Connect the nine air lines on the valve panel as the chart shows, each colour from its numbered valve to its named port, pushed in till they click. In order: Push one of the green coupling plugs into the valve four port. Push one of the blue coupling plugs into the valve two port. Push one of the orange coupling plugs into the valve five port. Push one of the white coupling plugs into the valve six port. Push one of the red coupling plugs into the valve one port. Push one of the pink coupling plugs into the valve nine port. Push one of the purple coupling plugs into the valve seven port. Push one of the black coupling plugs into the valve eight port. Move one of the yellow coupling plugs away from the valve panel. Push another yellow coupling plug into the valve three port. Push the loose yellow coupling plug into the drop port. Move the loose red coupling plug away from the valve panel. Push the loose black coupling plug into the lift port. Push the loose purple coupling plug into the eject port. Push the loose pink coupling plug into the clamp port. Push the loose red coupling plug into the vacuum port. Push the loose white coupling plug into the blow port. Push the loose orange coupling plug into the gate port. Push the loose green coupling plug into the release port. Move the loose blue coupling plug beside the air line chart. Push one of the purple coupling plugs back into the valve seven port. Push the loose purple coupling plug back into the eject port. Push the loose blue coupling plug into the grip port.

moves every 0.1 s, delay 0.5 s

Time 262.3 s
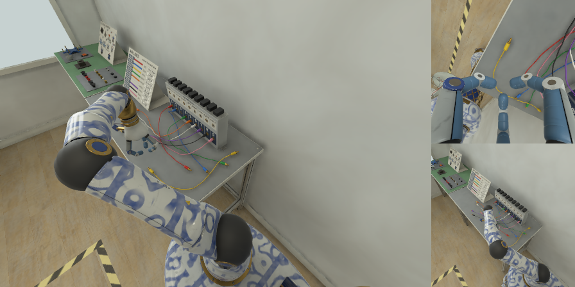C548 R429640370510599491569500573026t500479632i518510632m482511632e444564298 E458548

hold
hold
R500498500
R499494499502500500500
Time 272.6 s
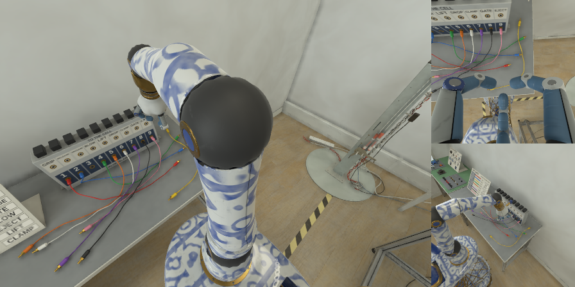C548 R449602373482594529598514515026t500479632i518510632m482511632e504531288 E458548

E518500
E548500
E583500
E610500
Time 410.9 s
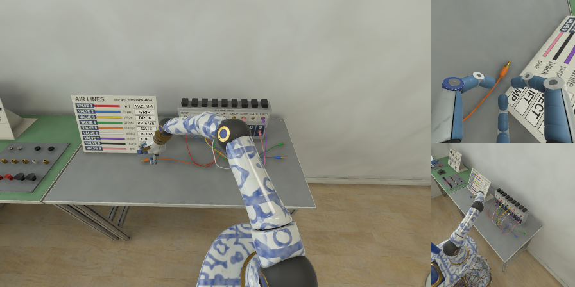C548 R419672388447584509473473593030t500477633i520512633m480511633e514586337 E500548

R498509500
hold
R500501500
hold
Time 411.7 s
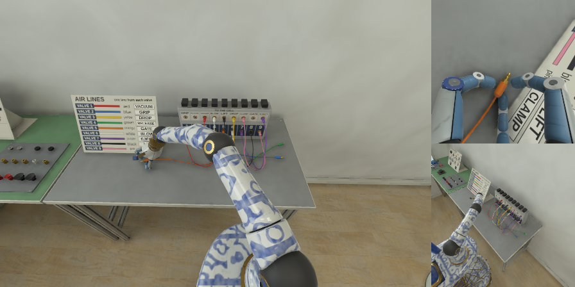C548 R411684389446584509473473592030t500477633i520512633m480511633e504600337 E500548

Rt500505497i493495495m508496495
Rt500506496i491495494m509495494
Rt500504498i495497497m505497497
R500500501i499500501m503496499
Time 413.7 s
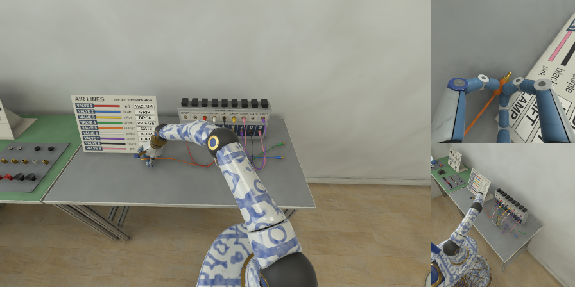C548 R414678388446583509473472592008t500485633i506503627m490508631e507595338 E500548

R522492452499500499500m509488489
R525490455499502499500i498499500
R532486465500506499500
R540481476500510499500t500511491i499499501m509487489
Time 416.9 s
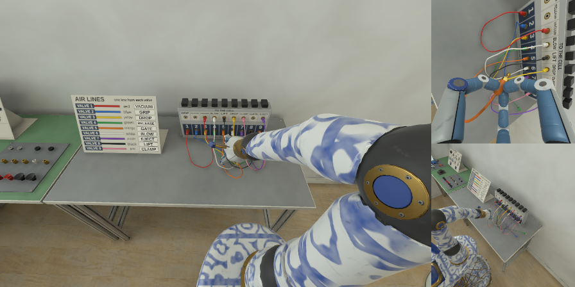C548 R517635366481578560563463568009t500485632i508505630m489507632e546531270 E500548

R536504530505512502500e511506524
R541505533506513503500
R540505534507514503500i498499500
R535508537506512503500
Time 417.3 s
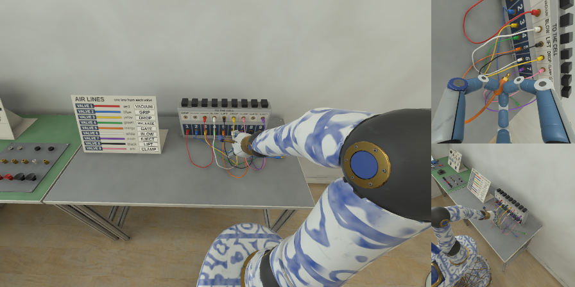C548 R525636373486575565570461560009t500485632i508504630m489507632e545532275 E500548

R528512540505510503500
R520515544504507502500
R511515543503504501500
R505511537
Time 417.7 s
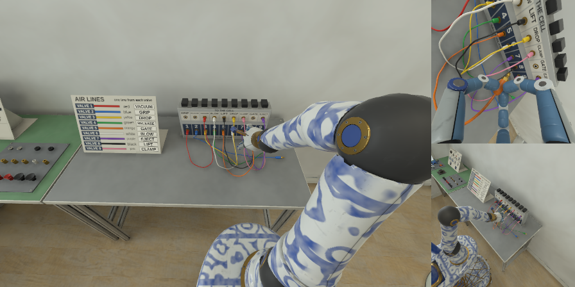C548 R539638386494570572581461544009t500485632i508504630m489507632e549534285 E500548

R502506528
R500501514
R499499505i499499500m509487489
Rt500508494i502501503m506490493
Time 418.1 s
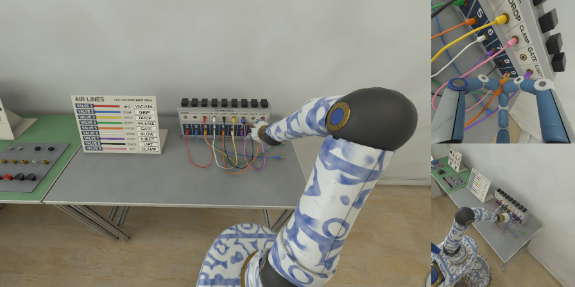C548 R550643403501565576587462532009t500485632i508504630m489507632e555541299 E500548

hold
R500500501500501500500t500509493i502501502m507490492
R500501506501506500500
R499501512501510500500
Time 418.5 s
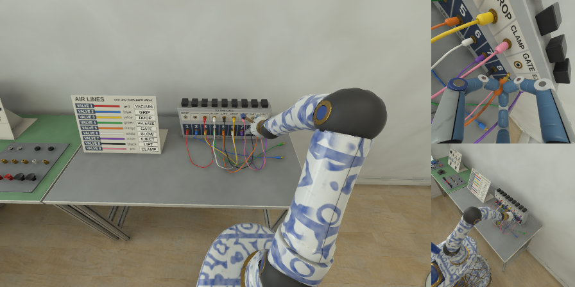C548 R551646413501565576587462531009t500485632i508504630m489507632e556547309 E500548

R498500516501511500500t500509496i492496494m509494494
R499499515501508500500t500510495i490495493m511493493
R500499513500505500500t500511494i490495492m512492491
R500499511500502500500t500510494i493496496m511492492
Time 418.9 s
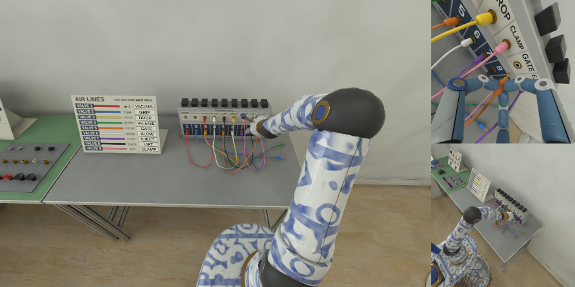C548 R551646413502564577588462529010t500485632i510505632m489507632e555547309 E500548

R500498508t500508495i498499500m507492494
R501498506t500507496i501501504m505492496
R500499506i503502504m504492496
R499499506t500505497i504502505m502493497
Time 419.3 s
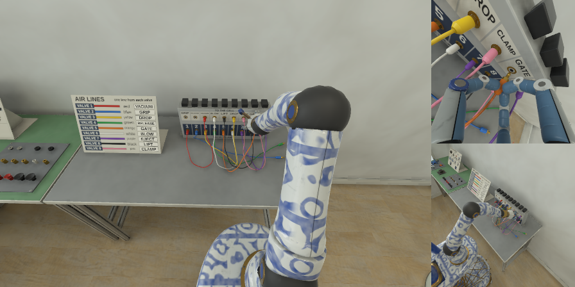C548 R551646419512563577591462517007t500485633i506503628m490508632e546548313 E500548

Rt500505497i504503505
Ri505503506m502494497
Rt500504497m501494497
Rt500504498i506503507m501494498
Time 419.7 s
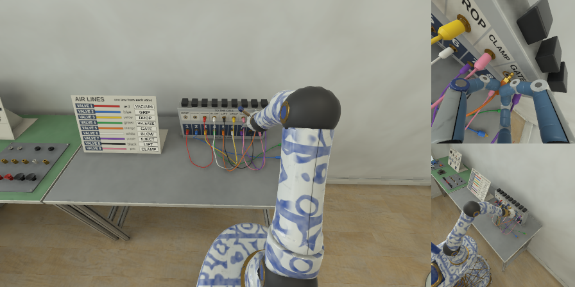C548 R551645423512563576591462517002t500486633i502501625m493510633e543550315 E500548

R501500499i506504507m500495498
R500501490t500504498
R500501478499501500500
R501501468497503502500
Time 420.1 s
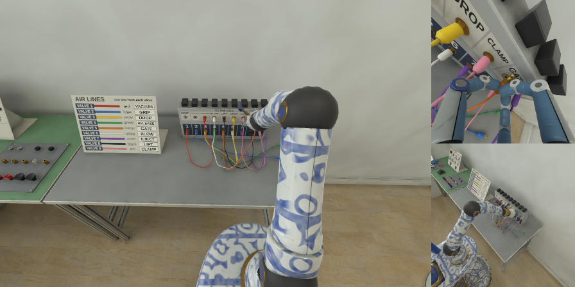C548 R551645423512563577591462517003t500486634i501501625m492510633e543550316 E500548

R503502463495507505500t500503498
R506505462492511507500i501500501
R507506464490513509500m502495498
R507506465489514510500
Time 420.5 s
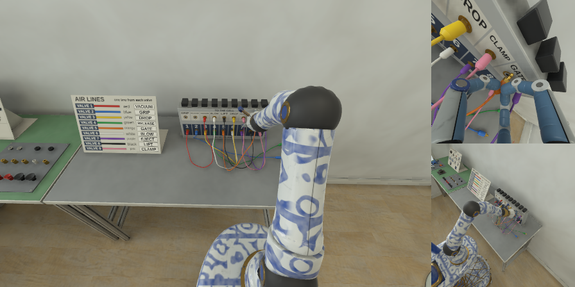C548 R551645420513563576591462517006t500486634i505503629m490510634e543549315 E500548

R507506466489515510500
R507506466489515510500
R507505466490515510500m503496497e454503491
R509507465490516509500e466505494
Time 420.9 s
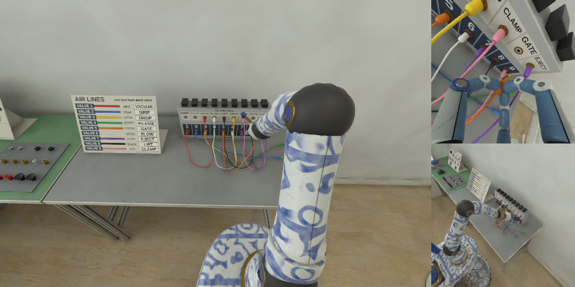C548 R553647405516570570595470509008t500486634i507505632m489509634e541544307 E500548

R510511465489516508500e472507498
R509516466489517506500e475509503
R510520467489517505500e478512509
R510522469489517504500e481514512
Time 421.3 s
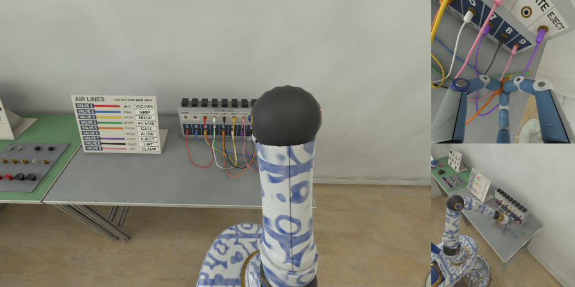C548 R555649391517582555599485493008t500486634i508504632m489509635e526542302 E500548

R510524469489517504500e483515514
R510524469490517504500e486516516
R511523470490517504500
R511521471491516504500
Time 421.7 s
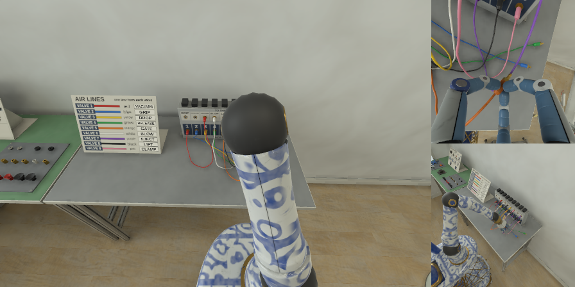C548 R559654376518590540596494472008t500486634i508504632m489509635e515543300 E500548

R509520473491515504500
R507516479493511503500
R505511485495508502500
R503506491
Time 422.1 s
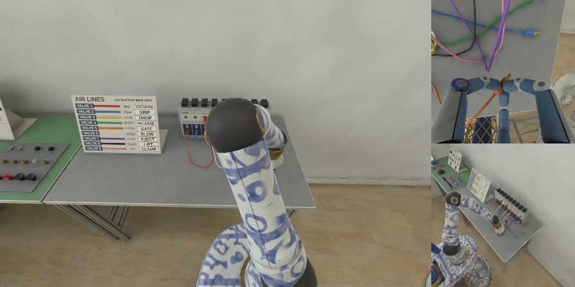C548 R563664363519596522587494450009t500486634i508504632m489509635e509549305 E500548

R501502497499502500500
hold
hold
R500503500502499494500
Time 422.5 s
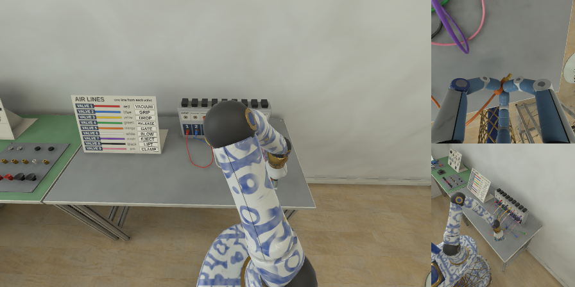C548 R566672352517598508576492436009t500486634i508504632m489509635e507555312 E500548

R500506500504499487500
R500508499505499484500
R501508500506500483500
R502510499506500483500
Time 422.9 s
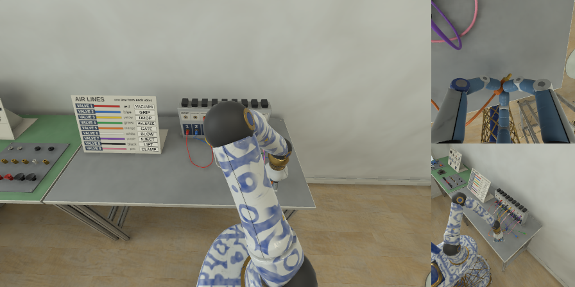C548 R567673351517598506574491433009t500486634i508504632m489509635e507556313 E500548

R500511499506499484500
R500513500504499488500
R500514499
R500509500501500498500
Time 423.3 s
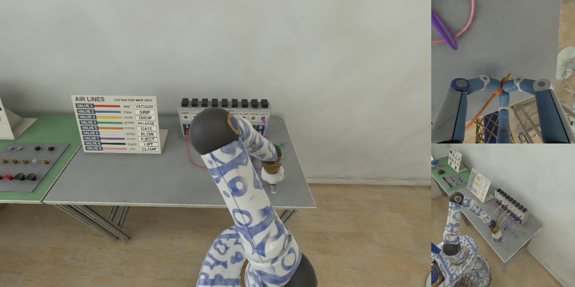C548 R567676351533594511572482433008t500486634i508504632m489509634e501559312 E500548

hold
R500500500500500500500
hold
hold
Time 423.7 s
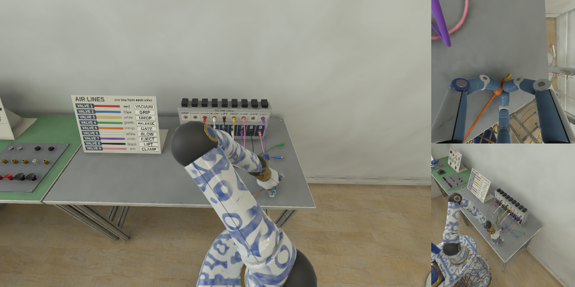C548 R568680351551584517568473432008t500486634i508504632m489509634e491566311 E500548

Rt500502499m502497498
Rt500501500m501499500
Rt500499500m499500500
Rt500498500i501501500m499501500
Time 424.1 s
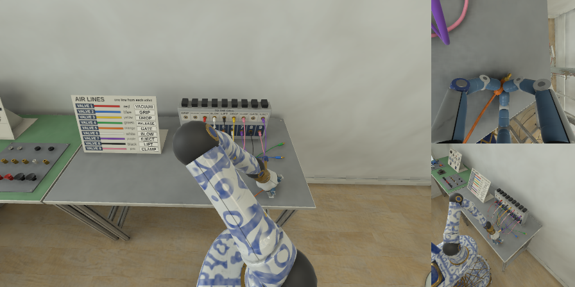C548 R568682351551584518568473432009t500486634i508504632m489509634e491567312 E500548

Rt500497500i502501500m498501500
Rt500497500i503502500m497501500
Rt500495499i508504500m495502499
Rt500495498i509505500m494502498
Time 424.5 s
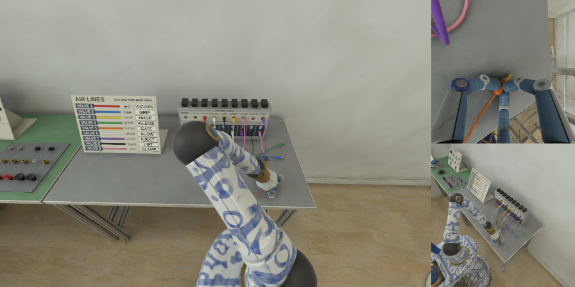C548 R568682351551584518568473432009t500486634i508504632m489509635e491567312 E500548

Rt500496499
Rm497500499
Rm499499500
Rm500499500
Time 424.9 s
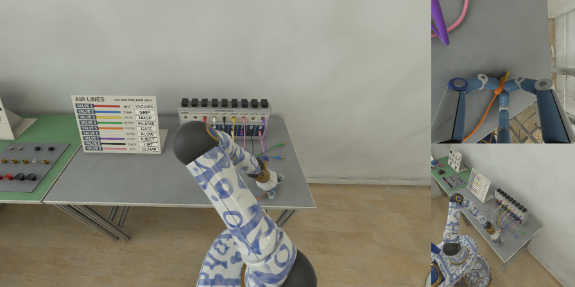C548 R568682351551584518568473432015t500483634i510506632m486510635e491567312 E500548

Rt500501500
hold
hold
hold
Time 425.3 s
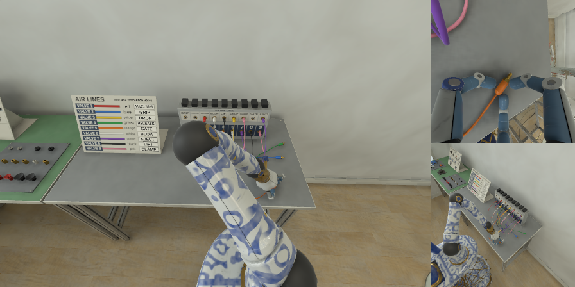C548 R568682351551584518568473432027t500478633i518510632m481512633e491567312 E500548

R499498499
R496490498
R492481497
R487480495
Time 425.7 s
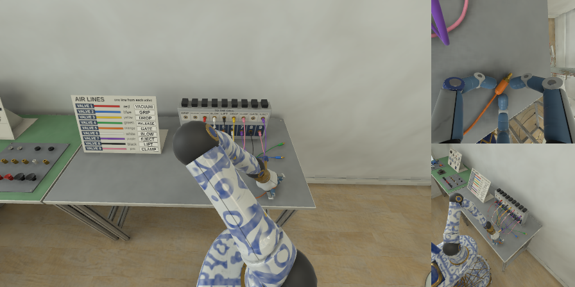C548 R568682351551584518568473432027t500479633i518510632m481511633e491567312 E500548

R485485495
R490493496500501499500
hold
hold
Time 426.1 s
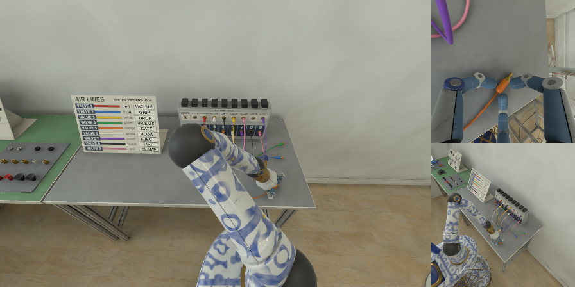C548 R567679351551584518568473432026t500479633i518510632m481511633e489567310 E500548

hold
hold
R509505498500494501500
R518511495500488501500
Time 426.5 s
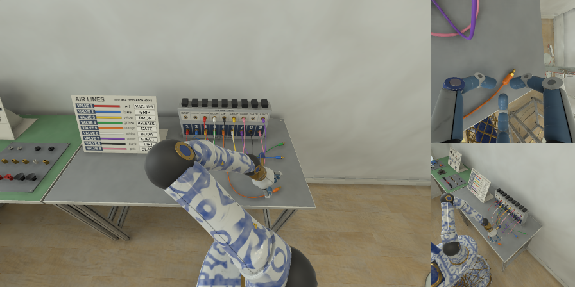C548 R562674349552584518568473432026t500479633i518510632m481511633e480569301 E500548

R522513494500487500500
R518512498501488500500
R508513501501492501500
R503514502
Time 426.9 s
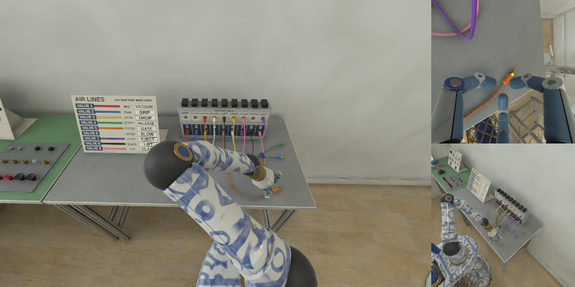C548 R563674349552584518568472432026t500479633i518510632m481511633e479570301 E500548

R500510501
R500505500
hold
Rt500499500
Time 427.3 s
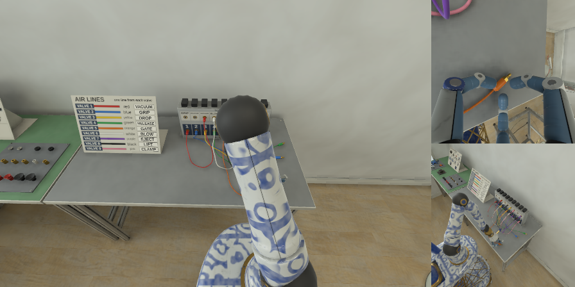C548 R571680347548584526579472445026t500479633i518510632m481511633e513553313 E500548

R501501499500500500500t500502500i498499500m502498500
Rt500505500i496498500m504497500
R502501497
Rt500504500i496498500m504497500
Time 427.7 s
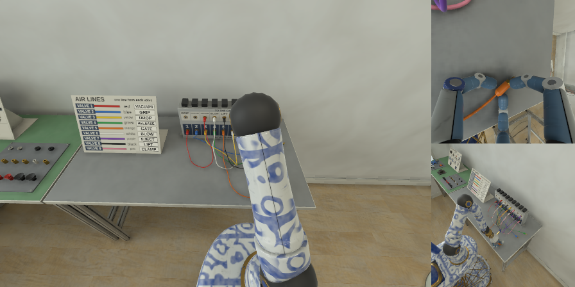C548 R571684348547584527579473446026t500479633i518510632m482511633e520554317 E500548

R502501499t500504500i496498500m504497500
R501501500t500504500i496498500m504498500
Rt500500499i499499499m502499498
Rt500501497i496498497m504497496
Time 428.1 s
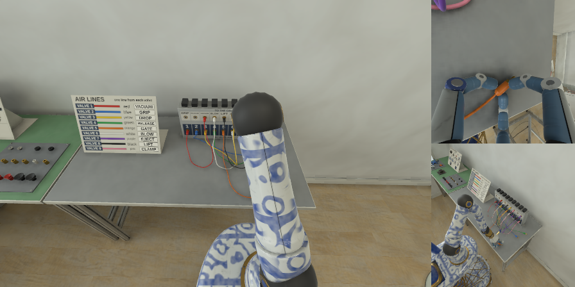C548 R571684348547584527580473446020t500482633i516509632m484510633e520554317 E500548

hold
Ri497498498
Rt500503499
Rm504497497
Rt500504498i498499499m505496496
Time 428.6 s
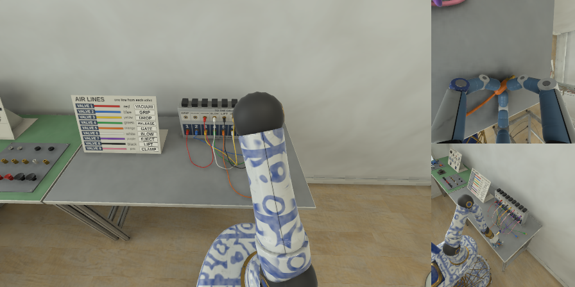C548 R571684347547584527580473446014t500485633i513508633m487508633e521554317 E500548

Ri497498499
Rt500504497m506495495
Ri499499500m505495496
Ri498499500m506495495
Rt500505497m507494495
R500499500t500506496i496498499m508493493
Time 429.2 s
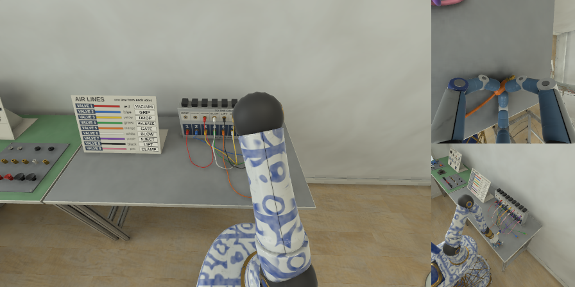C548 R571684347547584527579473446011t500485632i511506630m488508632e521554317 E500548

R496490497497502499500t500507495i495497498m509492492
R492479494494503499500
R485466500495498500500t500506496i498499500m508493493
R483458510499492501500t500507495i498499500m509492492
R485455519503487501500t500508494i497498499m510491491
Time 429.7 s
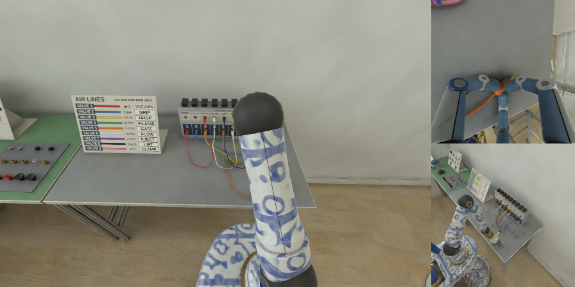C548 R571684347547584527579473446011t500486632i510506630m488508632e521554317 E500548

R488456525505483500500t500509494i496498499m511490490
R491458529506480500500
R492459531507478500500
R491460534508478499500
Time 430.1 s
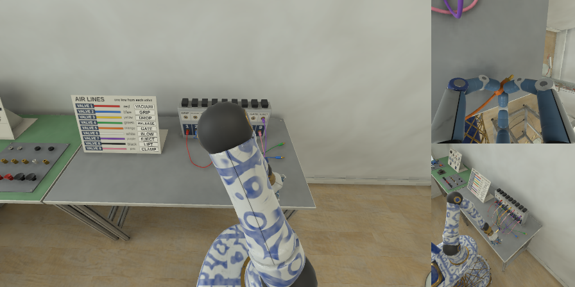C548 R567674347547585523580470448009t500486632i508505629m488507632e505552307 E500548

R491463535508478498500
R491474532507480498500
R492484528506483498500t500509493i497498499m511489489
R493488527506484498500
